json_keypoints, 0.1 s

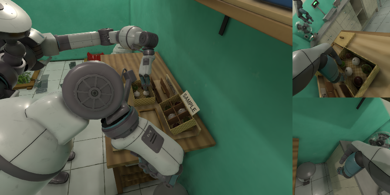R 756 -525 274, 0 0 -100, 86 -50 0, 4, tips 21 40 153, 24 76 154, 9 54 93. L 775 47 91, 17 -2 -98, 18 98 1, 24, tips 21 -27 154, 22 -89 155, 9 -54 93. Base. Camera 707 -678 649, 7 74 -67, 100 -5 6
{"right": {"points": [755.8, -525.8, 393.8, 745.0, -519.1, 273.9, 766.1, -531.4, 273.8], "thumb": [21.4, 40.0, 152.7], "index": [24.0, 75.6, 154.5], "middle": [8.8, 54.1, 92.5]}, "left": {"points": [754.3, 49.6, 208.9, 778.9, 68.6, 91.0, 770.9, 25.1, 90.6], "thumb": [21.4, -26.8, 153.7], "index": [22.1, -88.8, 155.2], "middle": [8.9, -54.1, 92.8]}, "base": [0.0, 0.0, 0.000]}

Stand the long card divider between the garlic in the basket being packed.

{"right": {"thumb": [21.6, 40.0, 152.7], "index": [24.0, 75.7, 154.5], "middle": [8.8, 54.1, 92.6]}, "left": {"points": [756.2, 49.6, 210.0, 780.0, 66.9, 91.9, 773.8, 27.8, 91.6], "thumb": [21.4, -31.8, 153.7], "index": [23.1, -83.8, 155.2], "middle": [8.9, -54.2, 93.0]}}
